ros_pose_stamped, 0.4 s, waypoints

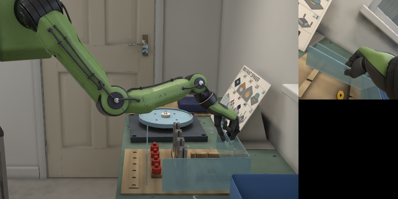R 629 -372 126, 5 -2 -100, 84 -54 5, 0, tips 15 39 125, 24 53 126, 6 55 125, -10 43 56. Base. Camera -252 -1415 627, 47 84 -27, 88 -48 1
pose: {position: {x: 0.6294, y: -0.3715, z: 0.1259}, orientation: {x: 0.876, y: 0.481, z: 0.015, w: 0.022}}
gripper: {position: 0.0000}
thumb: {thumb_x: 0.0146, thumb_y: 0.0392, thumb_z: 0.1245}
index: {index_x: 0.0235, index_y: 0.0527, index_z: 0.1264}
middle: {middle_x: 0.0057, middle_y: 0.0546, middle_z: 0.1253}
ring: {ring_x: -0.0099, ring_y: 0.0431, ring_z: 0.0559}
base: {forward: 0.0000, left: 0.0000, turn_left: 0.000}

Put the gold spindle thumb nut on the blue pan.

pose: {position: {x: 0.6284, y: -0.3717, z: 0.1200}, orientation: {x: 0.877, y: 0.481, z: 0.015, w: 0.022}}
gripper: {position: 0.0005}
thumb: {thumb_x: 0.0169, thumb_y: 0.0514, thumb_z: 0.1205}
index: {index_x: 0.0220, index_y: 0.0447, index_z: 0.1229}
middle: {middle_x: 0.0058, middle_y: 0.0486, middle_z: 0.1221}
ring: {ring_x: -0.0099, ring_y: 0.0432, ring_z: 0.0559}
